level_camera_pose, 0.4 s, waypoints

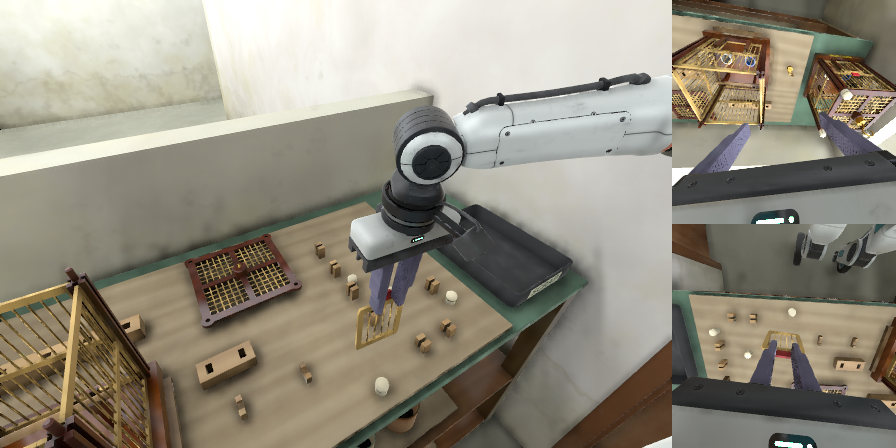R 78 382 314, -4 100 8, -91 0 -42, 27. L -461 158 -3, -36 87 35, -70 0 -71, 128. Base. Head -25 37. Camera 588, 0 60 80, 100 0 0
R520596329496600508409500458027 L385540249464587535430500429128 B500500500 E500500

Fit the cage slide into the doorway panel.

R519595329496600508409500457000 L385540249465587535429500430128 B500500617 E503500
